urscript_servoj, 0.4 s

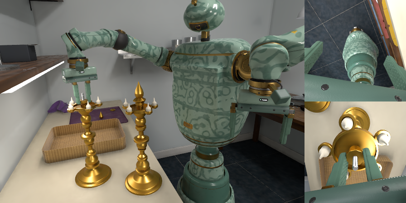R joints 121 13 -118 61 153 -102 159, 582 -118 336, 0 0 -100, 100 4 0, 28. L joints 25 124 -21 144 134 -78 94, 257 365 284, -1 -1 -100, 57 -82 0, 110. Torso joints 357. Base. Camera 741 592 523, -53 -80 -28, -83 56 -3
servoj([2.1126, 0.2234, -2.0536, 1.0569, 2.6774, -1.7812, 2.7822]) # right
rq_move(190) # right
servoj([0.4300, 2.1649, -0.3620, 2.5106, 2.3344, -1.3534, 1.6403]) # left
rq_move(0) # left
set_torso([0.357])
set_base([0.000, 0.000, 0.0000])

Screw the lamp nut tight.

servoj([2.1128, 0.2263, -2.0537, 1.0611, 2.6760, -1.7798, 2.7875]) # right
rq_move(255) # right
servoj([0.4302, 2.1655, -0.3611, 2.5112, 2.3349, -1.3533, 1.6409]) # left
